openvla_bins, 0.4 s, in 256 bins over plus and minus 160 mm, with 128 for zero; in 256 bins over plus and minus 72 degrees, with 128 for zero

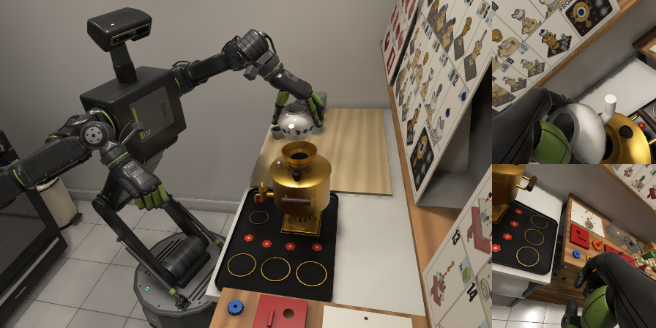R -232 108 908, 12 82 56, 83 23 -51, 8, tips 17 31 106, 18 64 108, 7 43 74, -10 41 66, -22 39 60. L 135 -112 937, 12 81 57, -96 -5 28, 96, tips 15 13 123, 21 -103 125, 4 -98 125, -13 -96 122, -28 -106 101. Base. Camera 827, -12 -82 -56

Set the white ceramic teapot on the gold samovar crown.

129 127 128 128 128 128 20 128 128 128 128 128 128 128 128 128 128 128 128 128 128 128 131 153 145 128 128 128 222 128 127 128 127 127 128 128 128 128 128 129 128 128 128 128 128 128 128
